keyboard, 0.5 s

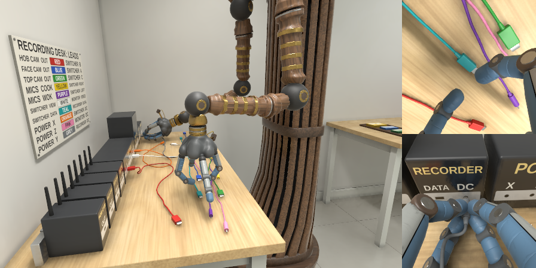R -375 390 1532, -92 38 -10, 19 65 73, 7, tips 0 -16 178, 10 -1 181, 1 11 178, -18 -1 179. L -17 382 782, 0 100 -1, 97 1 23, 28, tips 0 24 163, 146 0 158, 0 -24 163, -146 0 158. Base. Camera 436, -1 25 97, 100 3 0

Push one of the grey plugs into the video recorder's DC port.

R> a1 f2 w1 l2 x7 thumb 0 2 -1 index -2 0 -2 middle 0 -3 -2 ring 2 1 -2 L> x1
